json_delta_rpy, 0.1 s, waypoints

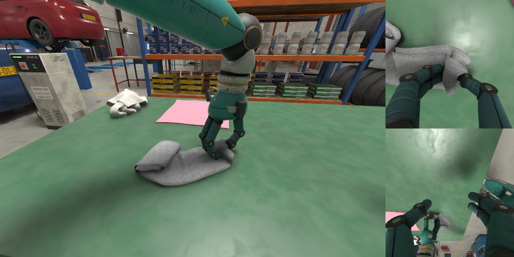R 392 -314 989, -1 30 -96, -100 -2 0, 70, tips 0 -44 145, 12 43 147, -12 43 147. L 502 -32 839, -2 4 -100, 52 -86 -5, 21, tips 0 17 145, 12 -21 146, -12 -21 146. Base. Head 6 29. Camera 198 9 1060, 87 9 -48, 10 -99 0

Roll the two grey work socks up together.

{"right": {"position": {"x": -0.2, "y": 0.2, "z": -0.3}, "thumb": {"thumb_x": 0.0, "thumb_y": -0.2, "thumb_z": -0.2}, "index": {"index_x": 0.0, "index_y": 1.1, "index_z": 0.0}, "middle": {"middle_x": 0.0, "middle_y": 0.2, "middle_z": -0.5}}, "left": {"position": {"x": -1.8, "y": 1.9, "z": -1.3}, "rotation": {"roll": -0.4, "pitch": -0.4, "yaw": 0.3}, "grip": 0.13, "thumb": {"thumb_x": 0.0, "thumb_y": -3.6, "thumb_z": 0.0}, "index": {"index_x": 0.0, "index_y": 3.0, "index_z": 0.6}, "middle": {"middle_x": 0.0, "middle_y": 2.2, "middle_z": 0.9}}, "base": {"forward": 0.5, "left": -0.6, "turn_left": 0.0}}
